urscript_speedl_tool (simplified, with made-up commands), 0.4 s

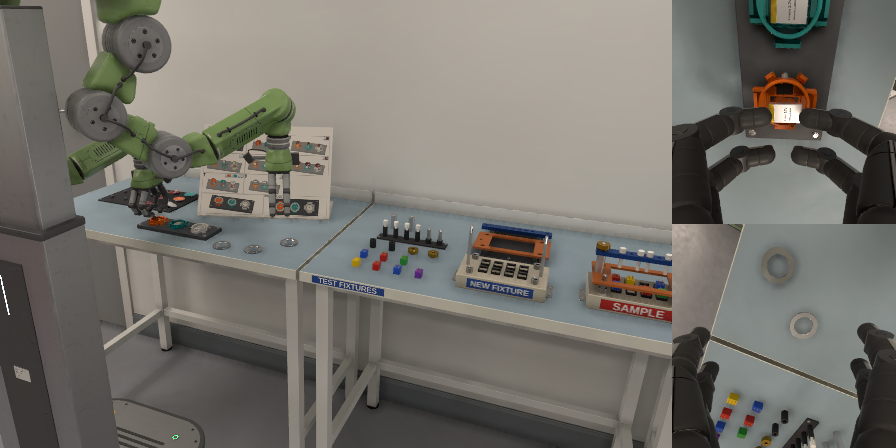R -144 476 1413, 0 100 0, -9 0 100, 126, tips 18 -74 147, 18 74 147, -18 74 147, -18 -74 147. L -550 578 1583, 2 100 1, -37 2 -93, 21, tips 19 19 131, 18 -18 131, -18 -15 130, -18 14 130. Base. Camera 612, 0 36 93, 100 -1 0

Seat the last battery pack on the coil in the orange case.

right: speedl(in_tool([0.000, 0.000, 0.000, 0.00, 0.00, 0.00]), a=5)
right: rq_move(0)
right: set_thumb([0.000, 0.000, 0.000])
right: set_index([0.000, 0.000, 0.000])
right: set_middle([0.000, 0.000, 0.000])
right: set_ring([0.000, 0.000, 0.000])
left: speedl(in_tool([-0.003, -0.002, 0.005, 0.04, -0.23, 0.00]), a=5)
left: rq_move(243)
left: set_thumb([0.000, 0.000, 0.000])
left: set_index([0.000, 0.000, 0.000])
left: set_middle([0.000, -0.003, 0.000])
left: set_ring([0.000, 0.000, -0.003])
set_base([0.000, 0.000, 0.000])
